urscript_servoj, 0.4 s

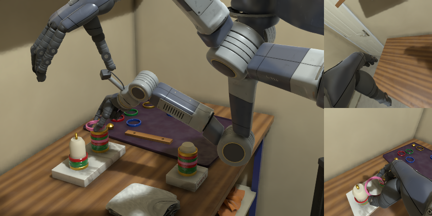R joints 45 7 -9 108 -18 -67 75, 427 -512 175, 60 -9 -79, -14 -99 0, 37, tips 15 10 124, 15 79 126, 6 45 65, -10 42 58, -22 41 53. L joints -65 95 44 75 -77 -98 -5, 513 -39 507, 0 0 -100, -100 0 0, 96, tips 15 12 123, 21 -106 124, 4 -106 125, -13 -107 122, -28 -104 102. Torso joints 709. Base. Camera 571 643 721, -27 -88 -40, -95 30 -1
servoj([0.7840, 0.1184, -0.1516, 1.8779, -0.3196, -1.1707, 1.3126]) # right
rq_move(157) # right
set_thumb([0.015, 0.010, 0.124]) # right
set_index([0.015, 0.079, 0.126]) # right
set_middle([0.006, 0.045, 0.065]) # right
set_ring([-0.010, 0.042, 0.058]) # right
set_little([-0.022, 0.041, 0.053]) # right
servoj([-1.1430, 1.6551, 0.7748, 1.3019, -1.3384, -1.7163, -0.0936]) # left
rq_move(0) # left
set_thumb([0.015, 0.012, 0.123]) # left
set_index([0.021, -0.106, 0.124]) # left
set_middle([0.004, -0.106, 0.125]) # left
set_ring([-0.013, -0.107, 0.122]) # left
set_little([-0.028, -0.104, 0.102]) # left
set_torso([0.709])
set_base([0.000, 0.000, 0.0000])

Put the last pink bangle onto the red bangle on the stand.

servoj([0.7670, 0.1471, -0.1613, 1.8609, -0.3120, -1.1800, 1.3113]) # right
rq_move(197) # right
set_thumb([0.015, 0.017, 0.124]) # right
set_index([0.015, 0.073, 0.125]) # right
set_ring([-0.011, 0.042, 0.058]) # right
set_little([-0.021, 0.041, 0.053]) # right
servoj([-1.1436, 1.6552, 0.7744, 1.3027, -1.3389, -1.7171, -0.0941]) # left
set_base([0.000, 0.000, -0.0002])
